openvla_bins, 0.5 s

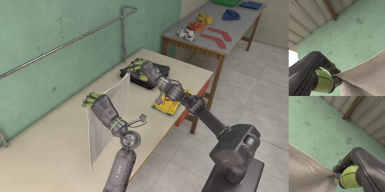R -63 -114 1076, -86 -10 50, -20 -83 -52, 0, tips 14 42 124, 22 48 125, 6 49 127, -12 47 122, -28 69 109. L -201 14 910, -75 -22 63, 17 85 49, 0, tips 13 -41 124, 21 -48 125, 8 -51 126, -12 -47 122, -28 -49 109. Base. Camera 1968, 3 -77 -63

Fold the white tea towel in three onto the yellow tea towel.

128 128 128 128 128 128 0 128 128 128 128 128 128 128 128 128 128 128 128 128 125 128 128 128 128 128 128 128 0 128 128 128 128 128 128 128 128 128 128 128 128 128 128 128 124 61 129
